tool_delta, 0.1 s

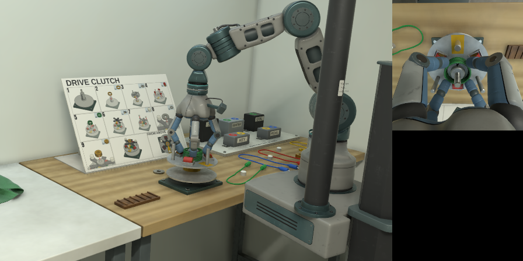R 19 385 1408, 0 100 0, -100 0 -2, 53, tips 0 -36 157, 36 0 157, 0 36 157, -36 0 157. Base. Camera 1315, 2 23 97, 100 -7 0

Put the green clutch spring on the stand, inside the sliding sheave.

R500500499500500500502t500498500i502500500m500502500r498500500 B500500500
